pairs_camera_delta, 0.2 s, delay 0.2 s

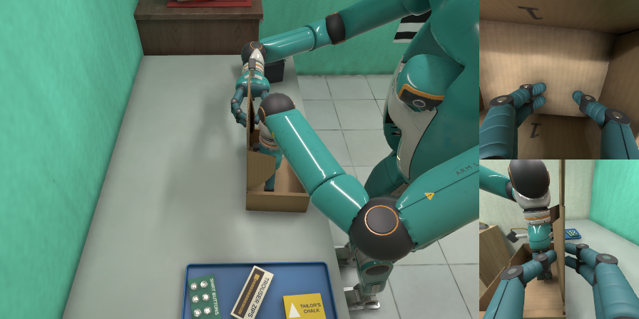R 29 -100 829, -5 84 -54, -100 -4 3, 8, tips 0 -11 143, 12 14 145, -12 14 145. L 69 54 853, -2 65 76, -1 76 -65, 40, tips 0 29 145, 12 -28 147, -12 -28 146. Base. Camera 1500, 0 -65 -76

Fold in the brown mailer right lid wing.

R: position x=-5 y=+3 z=-2 rotation rx=+0.0 ry=+0.1 rz=+0.0 grip=-8 thumb thumb_x=+0 thumb_y=+9 thumb_z=-3 index index_x=+0 index_y=-9 index_z=-2 middle middle_x=+0 middle_y=-8 middle_z=-2 | L: position x=+0 y=+5 z=+5 rotation rx=+0.6 ry=+0.1 rz=+0.0 grip=+1 thumb thumb_x=+0 thumb_y=-1 thumb_z=+0 index index_x=+0 index_y=-3 index_z=+1 middle middle_x=+0 middle_y=+0 middle_z=+0 | base forward=+0 left=+0 turn_left=+0.0
